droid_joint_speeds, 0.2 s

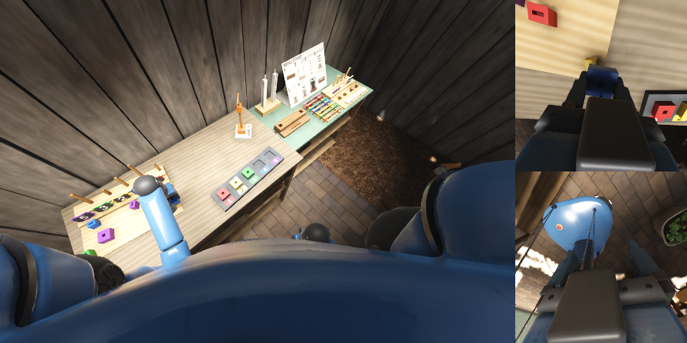R joints -9 -48 135 0 -86 9, 150 -204 856, 1 0 -100, 0 -100 0, 94. L joints 20 -5 116 -2 -101 6, 409 344 900, 15 8 -99, 45 -89 -1, 49. Torso joints 741. Base. Camera 94 -9 1649, 47 -7 -88, -14 -99 0

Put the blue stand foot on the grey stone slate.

[-0.01, 0.00, 0.00, 0.00, 0.00, 0.01, 0.00, -0.73, 0.11, -0.03, -0.14, -0.13, 0.77, 0.58, 0.000, 0.000, 0.000, 0.00]
